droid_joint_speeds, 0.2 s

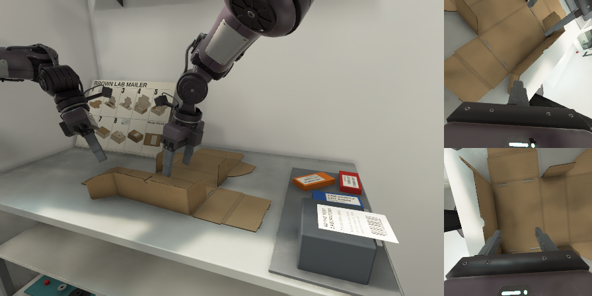R joints 47 23 -71 72 -65 -23 32, 466 -43 869, -2 26 -97, 100 1 -1, 73. L joints 2 31 -19 98 -76 -34 58, 376 127 894, 4 -46 -89, -66 -68 32, 0. Torso joints 896. Base. Camera -5 -414 1123, 84 43 -33, 46 -89 0

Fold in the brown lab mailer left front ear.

[-0.12, -0.44, -0.28, -0.77, 0.57, 0.08, -0.61, 0.30, -0.16, 0.38, -0.26, 0.34, 0.28, 0.13, 1.48, 1.00, 0.005, 0.000, 0.000, 0.00]
